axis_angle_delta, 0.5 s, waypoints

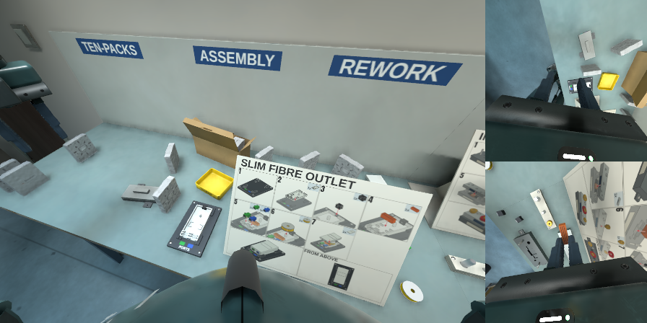R 302 -682 215, 1 0 -100, 91 -42 0, 10. L 391 382 325, 0 -1 -100, 77 -64 1, 45. Base. Head 0 43. Camera 112 0 524, 73 0 -68, 0 -100 0

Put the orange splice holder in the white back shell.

right position: 0.0 0.0 0.0; rotation: -0.60 0.71 0.36 0.1; gripper: 0.7
left position: 0.0 0.0 0.0
base: 1.4 6.2 7.5
